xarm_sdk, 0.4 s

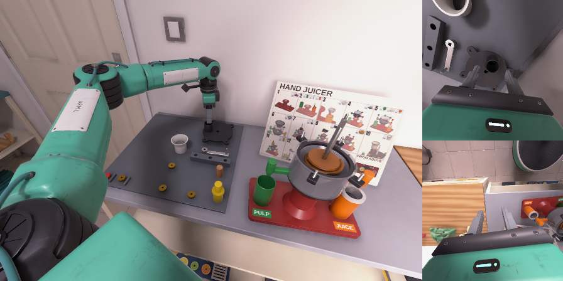R 545 -389 362, 0 0 -100, -50 87 0, 43. L 691 479 107, 0 0 -100, 75 66 0, 60. Base. Head 36 40. Camera 124 50 566, 62 45 -64, 59 -81 0
right.set_servo_cartesian([545.2, -389.5, 361.7, 179.9, -0.1, -150.2])
right.set_gripper_position(329)
left.set_servo_cartesian([691.0, 479.5, 107.4, 179.8, -0.1, 131.5])
left.set_gripper_position(461)
base.move(0.0, 0.0, 0.0)
head.move(36.1, 40.0)

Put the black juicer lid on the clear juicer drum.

right.set_servo_cartesian([545.1, -389.5, 361.8, 179.8, 0.0, -150.2])
left.set_servo_cartesian([690.8, 479.4, 90.7, 179.9, -0.1, 132.0])
base.move(0.0, 0.1, 0.0)
head.move(36.0, 40.0)
